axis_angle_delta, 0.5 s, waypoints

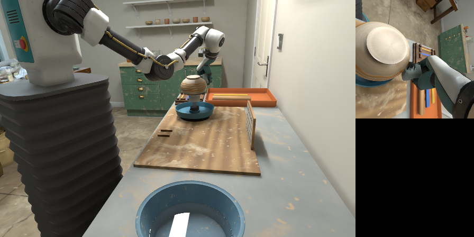R 581 -322 162, 20 -23 -95, 13 97 -21, 0, tips 15 47 121, 23 59 125, 4 56 125, -13 51 122, -28 54 109. Base. Camera -405 -891 412, 73 58 -36, 60 -80 -5

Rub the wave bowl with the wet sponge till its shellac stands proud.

position: -1.7 -3.5 1.0; rotation: -0.01 -0.34 -0.94 9.1; thumb: 0.3 2.0 -1.0; index: -0.2 -1.8 -0.7; middle: 0.1 -0.7 -0.4
base: 0.0 0.0 0.0
